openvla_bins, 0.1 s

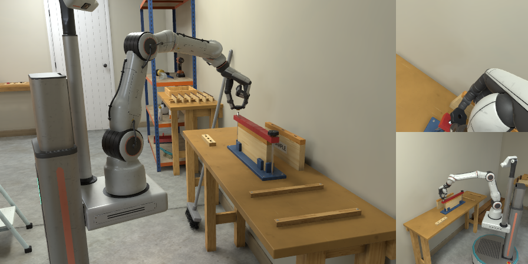R 193 -130 1665, 2 97 25, 98 -7 21, 17, tips 21 41 176, 22 95 178, 9 64 90, -15 60 80, -31 60 72. Base. Camera 511, -2 -97 -25

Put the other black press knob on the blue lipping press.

128 130 129 128 128 128 3 128 128 128 128 128 128 128 128 128 128 128 128 128 128 128 128 128 128
